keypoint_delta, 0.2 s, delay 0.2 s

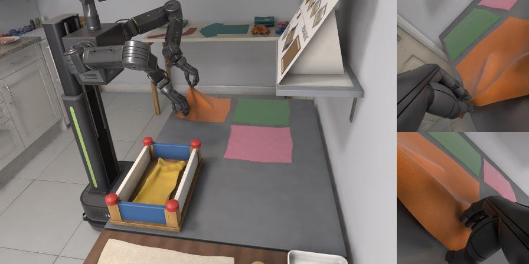R -133 695 1333, 2 100 -1, 91 -2 -42, 49, tips 12 9 104, 18 70 105, 3 70 106, -10 70 102, -23 72 92. L -77 631 1494, -1 100 0, -98 -1 20, 0, tips 13 -33 105, 18 -43 106, 3 -44 105, -10 -39 102, -23 -40 92. Base. Camera 713, -4 52 85, 100 7 0

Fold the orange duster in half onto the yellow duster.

R500507500t500500500i500500500m500500500r500500500l500500500 L500500500t504468483i498518491m501508497r500500500l500500500
